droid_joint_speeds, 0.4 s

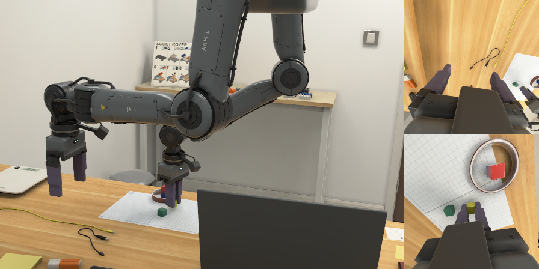R joints -15 -1 -13 80 10 -66 20, 290 -165 27, 0 0 -100, -28 -96 0, 19. L joints 2 0 -13 90 3 -92 9, 434 162 181, 0 0 -100, 0 -100 0, 94. Torso joints 655. Base. Camera -206 1144 629, 29 -92 -27, -95 -31 2

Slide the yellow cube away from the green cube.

[0.03, -0.01, 0.02, -0.08, -0.02, 0.06, 0.00, 0.62, 0.00, 0.00, 0.00, 0.00, 0.00, 0.00, 0.00, 0.00, 0.000, 0.000, 0.000, 0.000]
